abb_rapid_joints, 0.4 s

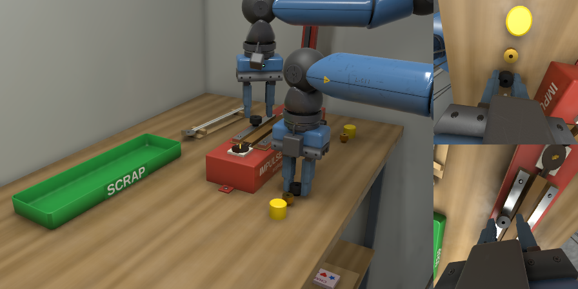R joints -29 32 59 0 -92 84, 555 46 105, 0 -1 -100, -82 -58 1, 37. L joints -8 -5 94 0 -90 99, 402 171 19, 0 0 -100, 100 1 0, 25. Torso joints 802. Camera 122 881 428, 50 -77 -40, -84 -54 -1
T_ROB_R: MoveAbsJ [-28.9,32.2,59.1,-0.2,-91.6,83.6], vmax, fine, tool0;
T_ROB_R: g_MoveTo 37.4;
T_ROB_L: MoveAbsJ [-8.2,-4.6,94.3,-0.3,-89.7,99.0], vmax, fine, tool0;
T_ROB_L: g_MoveTo 24.9;
Set_torso [801.6];

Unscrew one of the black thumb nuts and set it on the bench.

T_ROB_R: MoveAbsJ [-28.9,33.4,56.0,0.1,-89.5,104.0], vmax, fine, tool0;
T_ROB_L: MoveAbsJ [-8.2,-4.6,94.0,-0.2,-89.5,99.0], vmax, fine, tool0;
T_ROB_L: g_MoveTo 36.9;
